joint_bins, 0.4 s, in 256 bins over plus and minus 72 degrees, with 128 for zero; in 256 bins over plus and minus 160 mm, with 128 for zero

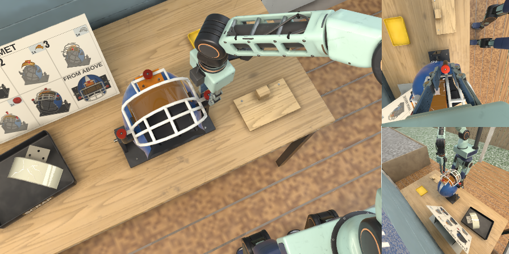R joints 8 41 44 99 -34 53 -58, 495 204 1002, 0 1 -100, -96 -29 -1, 32. Torso joints 434. Base. Camera 115 367 1976, 30 -9 -95, -29 -96 0

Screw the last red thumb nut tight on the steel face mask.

137 134 143 128 115 133 70 0 128 128 128 128
